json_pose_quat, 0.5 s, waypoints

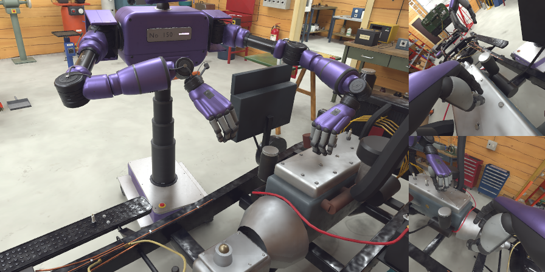R 712 34 1020, -6 30 -95, 96 28 3, 66, tips 26 36 218, 37 128 220, 7 128 219, -22 129 212, -48 132 191. L 882 504 906, -1 1 -100, -1 100 1, 9, tips 29 -62 218, 37 -95 220, 6 -100 219, -22 -91 213, -48 -95 191. Camera 1799 -675 1677, -77 43 -47, 46 88 5
{"right": {"position": [0.712, 0.034, 1.020], "rotation": [0.115, -0.592, -0.791, -0.106], "gripper": 0.066, "thumb": [0.026, 0.036, 0.218], "index": [0.037, 0.128, 0.220], "middle": [0.007, 0.128, 0.219], "ring": [-0.022, 0.129, 0.212], "little": [-0.048, 0.132, 0.191]}, "left": {"position": [0.882, 0.504, 0.906], "rotation": [0.006, 0.005, -1.000, -0.004], "gripper": 0.009, "thumb": [0.029, -0.062, 0.218], "index": [0.037, -0.095, 0.220], "middle": [0.006, -0.100, 0.219], "ring": [-0.022, -0.091, 0.213], "little": [-0.048, -0.095, 0.191]}}

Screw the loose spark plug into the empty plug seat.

{"right": {"position": [0.713, 0.034, 1.019], "rotation": [0.115, -0.592, -0.790, -0.106], "thumb": [0.026, 0.035, 0.218], "index": [0.036, 0.127, 0.220], "middle": [0.007, 0.128, 0.220]}, "left": {"position": [0.884, 0.502, 0.902], "rotation": [-0.001, 0.273, -0.962, 0.000], "gripper": 0.030, "thumb": [0.027, -0.054, 0.217], "index": [0.037, -0.113, 0.220], "middle": [0.007, -0.108, 0.219], "ring": [-0.022, -0.107, 0.213], "little": [-0.048, -0.109, 0.191]}}
